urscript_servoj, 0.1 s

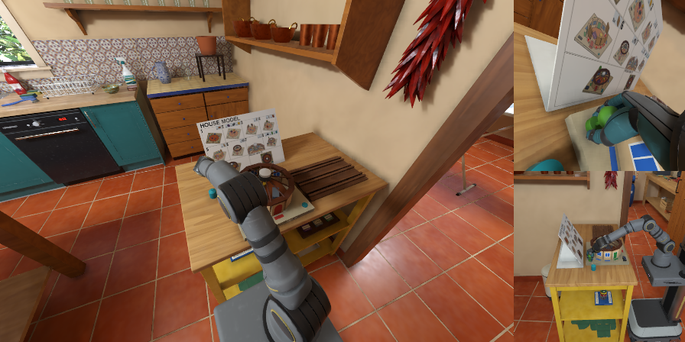R joints -16 38 -9 80 -38 52 94, 602 -1 36, 5 1 -100, 49 -87 2, 20, tips 11 26 105, 18 59 107, 3 57 107. Torso joints 473. Base. Camera 16 123 614, 68 -33 -65, -43 -90 0
servoj([-0.2810, 0.6678, -0.1499, 1.4045, -0.6715, 0.9095, 1.6323])
rq_move(192)
set_thumb([0.011, 0.026, 0.105])
set_index([0.018, 0.059, 0.107])
set_middle([0.003, 0.057, 0.107])
set_torso([0.473])
set_base([0.000, 0.000, 0.0000])

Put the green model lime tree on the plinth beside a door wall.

servoj([-0.2805, 0.6694, -0.1493, 1.4050, -0.6707, 0.9087, 1.6319])
rq_move(173)
set_thumb([0.011, 0.023, 0.105])
set_index([0.018, 0.063, 0.107])
set_middle([0.003, 0.061, 0.107])
set_base([0.000, 0.000, 0.0003])
